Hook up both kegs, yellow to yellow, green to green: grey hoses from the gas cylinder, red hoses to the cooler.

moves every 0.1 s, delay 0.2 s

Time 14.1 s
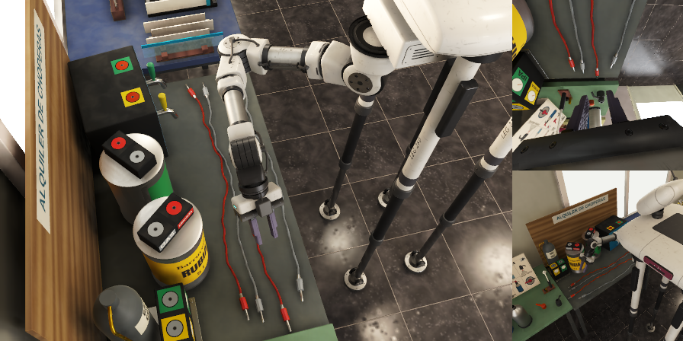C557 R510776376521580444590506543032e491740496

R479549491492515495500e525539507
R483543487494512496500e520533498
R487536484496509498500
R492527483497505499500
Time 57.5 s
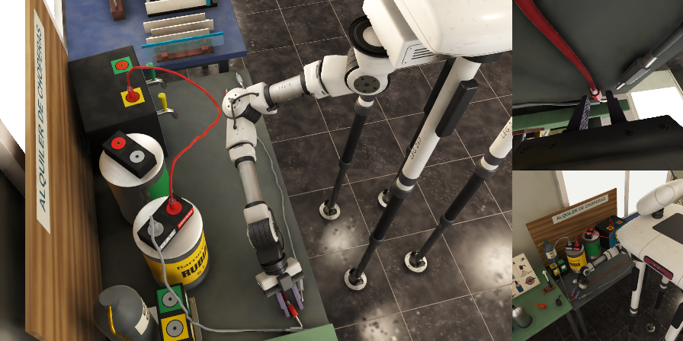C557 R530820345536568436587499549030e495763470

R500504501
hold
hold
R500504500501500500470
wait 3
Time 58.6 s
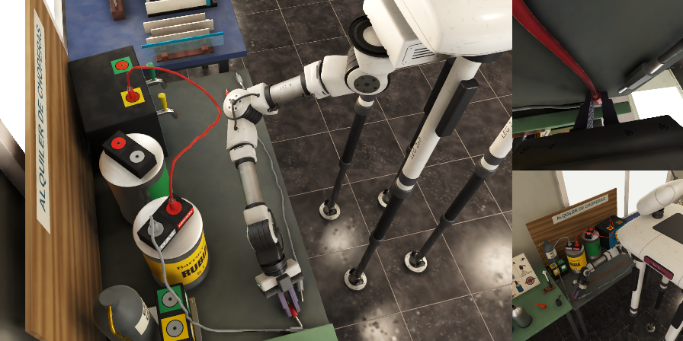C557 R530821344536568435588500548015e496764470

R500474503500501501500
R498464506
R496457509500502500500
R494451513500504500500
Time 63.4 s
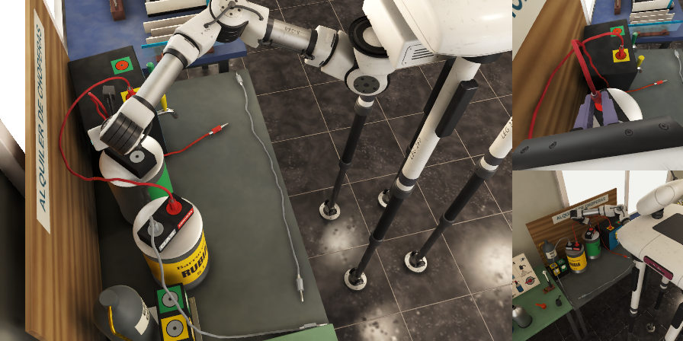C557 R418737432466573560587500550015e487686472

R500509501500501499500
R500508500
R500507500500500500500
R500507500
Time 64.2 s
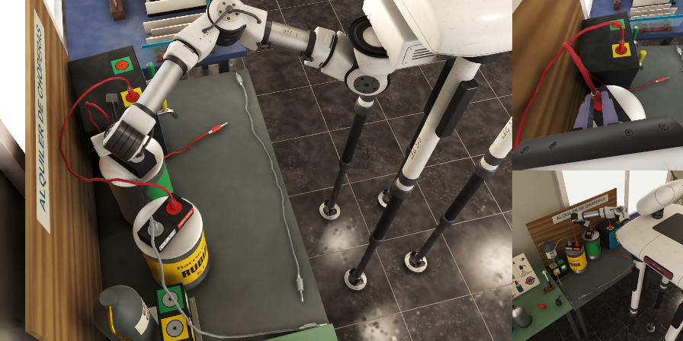C557 R418744433466573560587499550015e486689472

R500506500
R500513500
R500519500499500499500
R500522501498500498500
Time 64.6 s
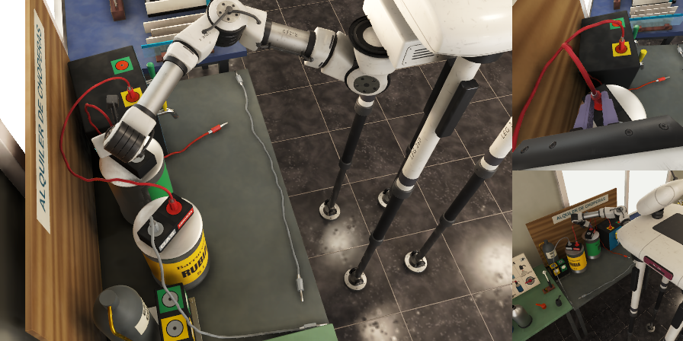C557 R418746433466573560587500550015e486690472

R500525501497500498500e496516505
R500524501497500497500
R500521500
R500518501
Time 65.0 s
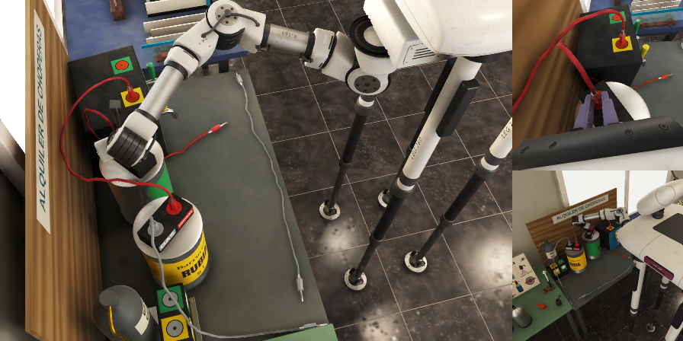C557 R418750433466573559587501549015e485693473

R500507501500500498500
R500497501501500499500
R500494501501500499500
R500494501501500500500
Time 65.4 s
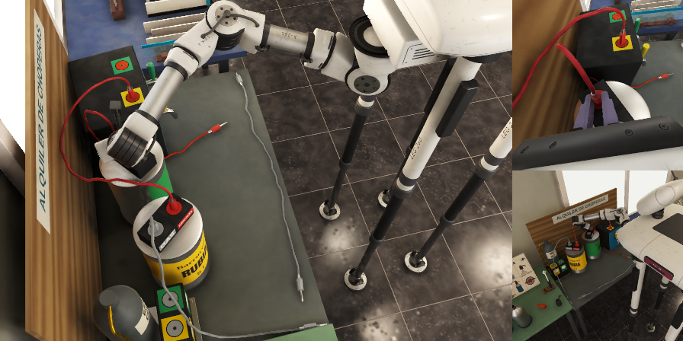C557 R418751432466573559587500550015e485694473

hold
hold
hold
R500494501501500501518
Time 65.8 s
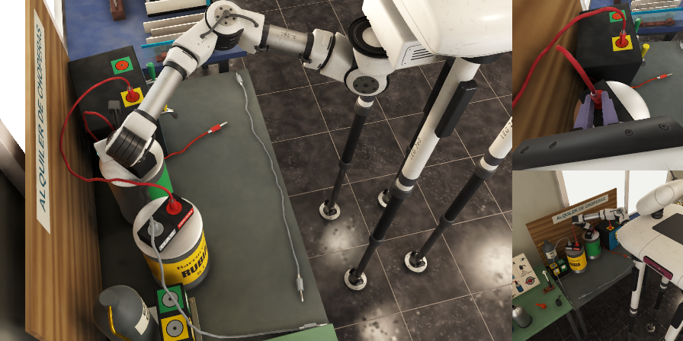C557 R418751432467574559587499550015e485693473

hold
hold
hold
R500500499501500500500
R500501499
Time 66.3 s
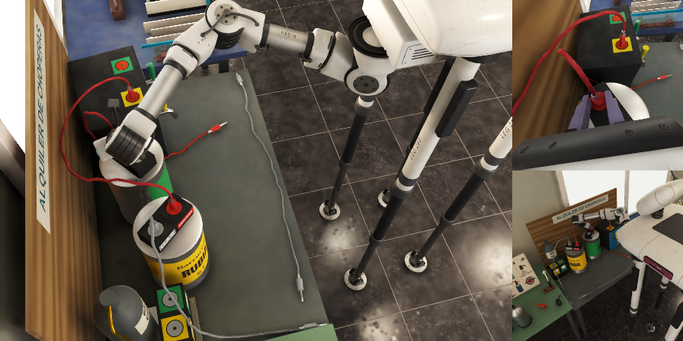C557 R418749433467574559587500550033e485692473

R502496499499500499500
R505487499497500498500
R510475497495499497500
R516463495494497496500
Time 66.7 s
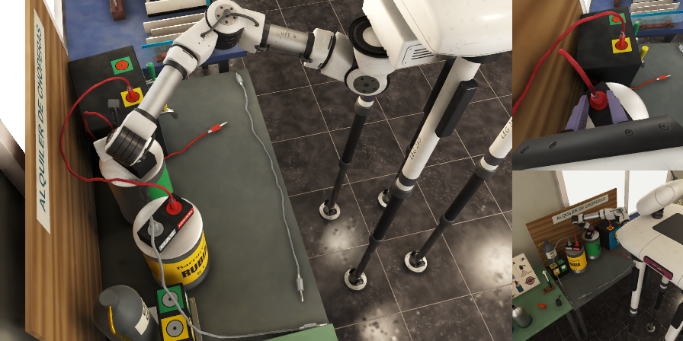C557 R418749433467574559587499550033e485692473

R523456493493495496500
R529455491493493496500
R534458489493490495500
R539461487494488495500
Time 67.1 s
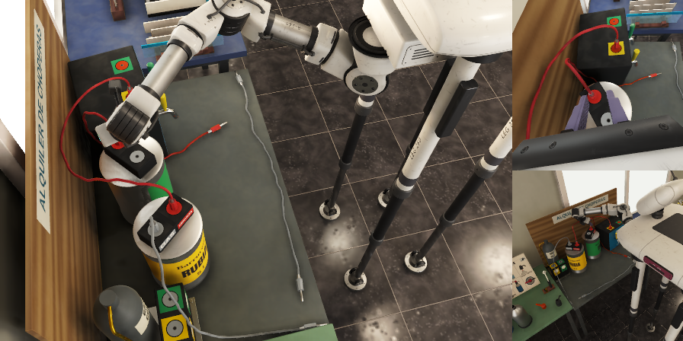C557 R425734430468580551585499553033e489684478

R543467484495487495500
R547476480495486495500e508491511
R549488474495486494500
R548499469495486493500
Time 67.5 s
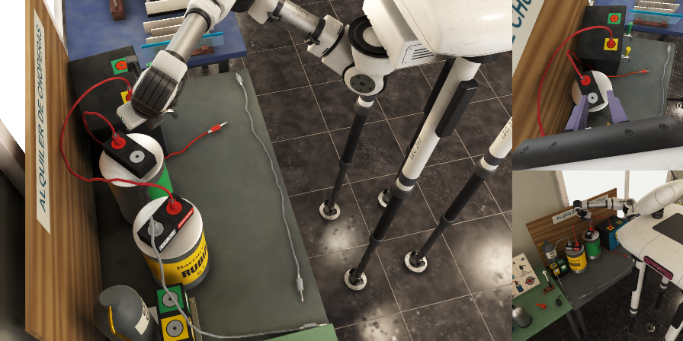C557 R441717425466586537574500567033e495674485

R546509464495486493500
R545517462496487493500
R543522462496488493500
R540524461496488493500
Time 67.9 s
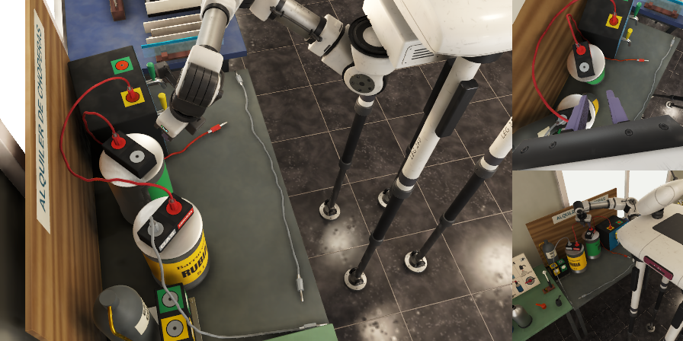C557 R461715412467591523558500581033e495674486

R538526461496489493500
R537529462497490493500
R535531463497490493500
R534531462497490493500
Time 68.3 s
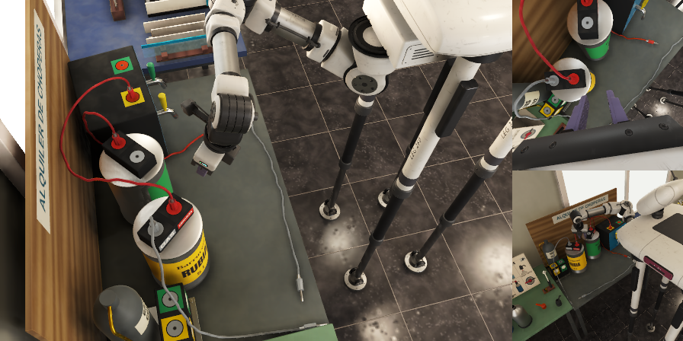C557 R479725395473595513543500590033e491679477

R533532462497491493500
R532533463497491492500
R531535464498491491500
R529536464498491490500
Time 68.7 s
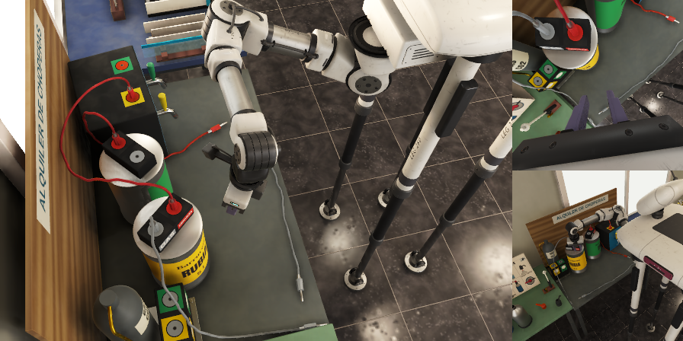C557 R494738379481598506529500596033e487686463

R528538464498492490500
R525540465497493489500
R522543467497493488500
R518545469498494486500
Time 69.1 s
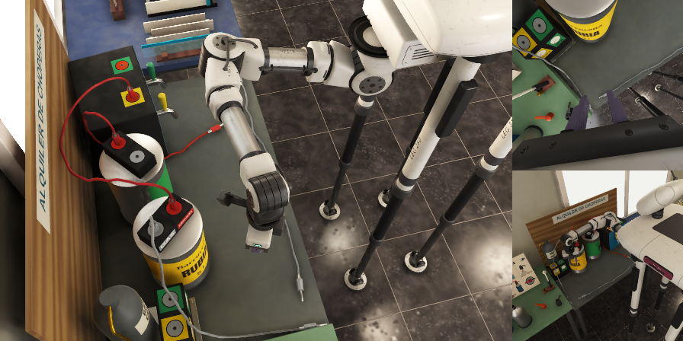C557 R507754363495600502517499599033e485698448

R513547471498495485500
R509550474498497484500
R506552477498498483500
R504552479499498483500
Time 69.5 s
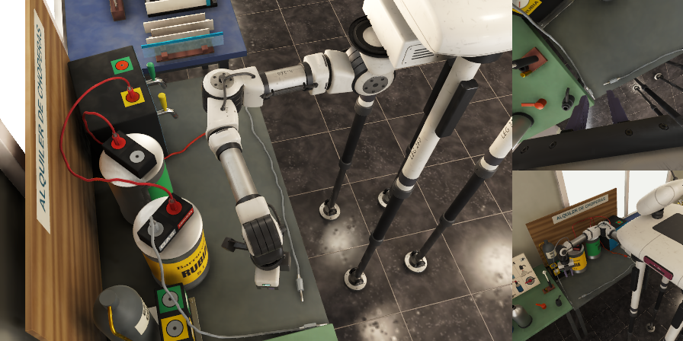C557 R515773349515599499507499600033e485714437

R503549482499498485500
R503544486499499487500
R503536491499500490500
R502528494499500493500
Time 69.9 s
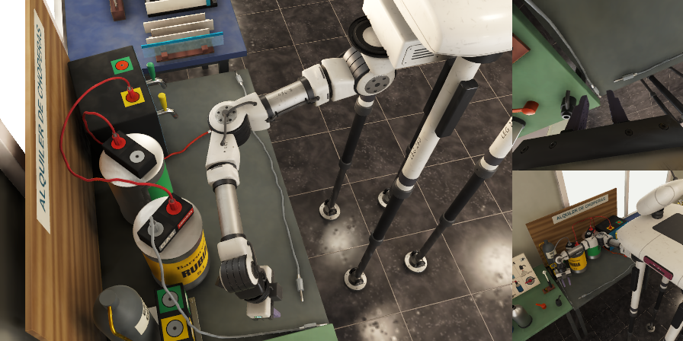C557 R517796340539592499504499600033e489733430

R501518497499500496500
hold
R499501500
hold
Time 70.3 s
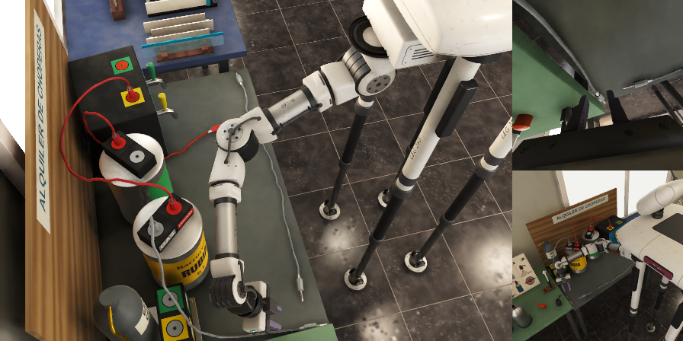C557 R519808337550587499503500600033e493743427

hold
R500507498500497499500
R501515496500494498500
R503521496500493498500
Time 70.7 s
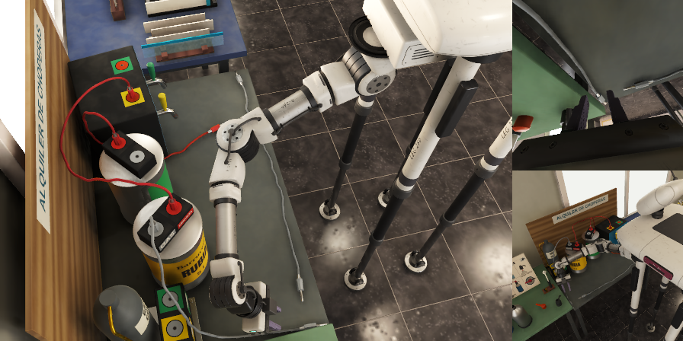C557 R518809337550587498503500600033e493743427

R502522497500494498500
R502519499
R501514499500498500500
R500510500
